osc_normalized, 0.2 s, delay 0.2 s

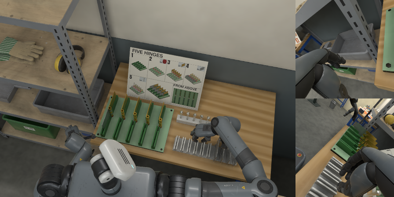R 411 -330 122, 1 2 -100, 15 99 2, 14, tips 17 32 123, 25 62 125, 6 62 124, -13 41 67. L 385 294 56, 0 0 -100, -82 -57 0, 96, tips 17 13 122, 29 -106 123, 6 -107 125, -18 -107 121. Base. Camera -193 -179 1537, 50 8 -86, 11 -99 -3

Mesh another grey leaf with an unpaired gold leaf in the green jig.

[-0.037, -0.191, -0.011, -0.006, 0.000, -0.007, 0.71, 0.000, 0.000, 0.000, 0.000, 0.000, 0.000, 0.000, 0.000, 0.000, 0.000, 0.000, 0.000, 0.000, 0.000, 0.000, 0.000, 0.000, 0.000, -1.00, 0.000, 0.000, 0.000, 0.000, 0.000, 0.000, 0.000, 0.000, 0.000, 0.000, 0.000, 0.000, 0.000, 0.000, 0.000]
